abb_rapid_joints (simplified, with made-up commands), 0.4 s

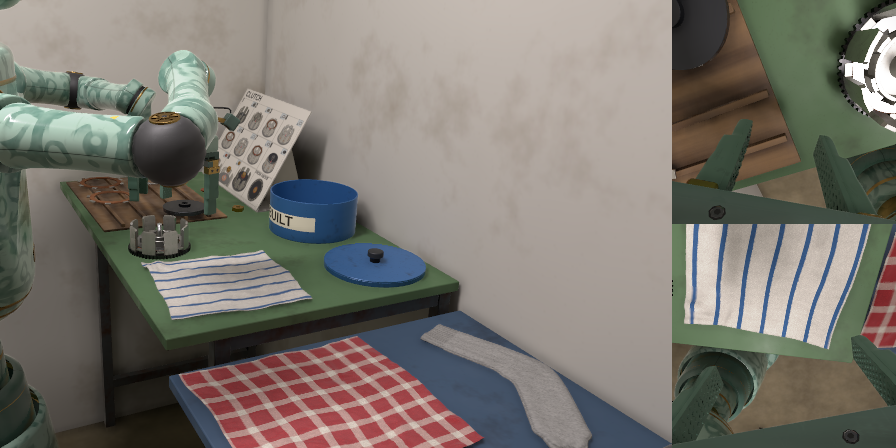R joints 100 46 -78 124 141 -125 96, 406 -176 187, 0 0 -100, 43 -90 0, 110. L joints 83 55 -78 130 120 -116 86, 386 210 90, 0 -1 -100, -45 -89 0, 54. Torso joints 275. Base. Camera 146 -1289 537, 42 85 -32, 90 -42 7
T_ROB_R: MoveAbsJ [100.4,46.2,-77.6,123.6,141.0,-124.8,96.1], v10, fine, tool0;
T_ROB_R: g_MoveTo 110.0;
T_ROB_L: MoveAbsJ [83.1,54.8,-78.1,130.4,119.6,-115.6,85.8], v10, fine, tool0;
T_ROB_L: g_MoveTo 53.6;
Set_torso [274.5];
Set_base [0.0,0.0,0.0];

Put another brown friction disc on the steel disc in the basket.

T_ROB_R: MoveAbsJ [100.4,46.1,-77.6,123.6,141.0,-124.8,96.2], v10, fine, tool0;
T_ROB_L: MoveAbsJ [76.2,75.1,-75.1,131.9,113.5,-106.3,78.6], v300, fine, tool0;
Set_base [0.0,0.1,0.0];
